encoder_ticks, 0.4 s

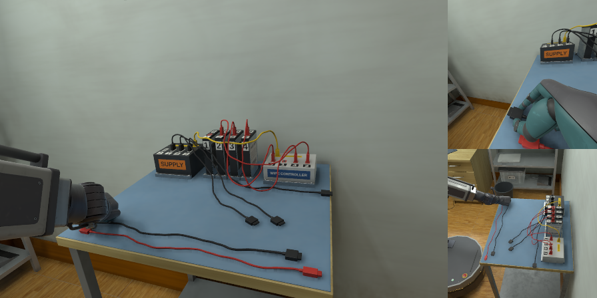R joints -15 59 21 77 -24 -32, 576 263 14, 1 73 -68, 100 -1 0, 2, tips 14 31 122, 16 65 123, 7 33 70, -8 29 64, -17 31 57. Torso joints 700. Base. Camera 121 -329 386, 88 35 -31, 34 -94 -9
1882,2717,21,2930,1770,1679,2,14,31,122,16,65,123,7,33,70,-8,29,64,-17,31,57,700,0,0,2048

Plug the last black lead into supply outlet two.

1882,2725,18,2919,1762,1690,0,17,51,115,18,47,118,7,32,71,-9,29,63,-17,31,58,700,0,0,2048
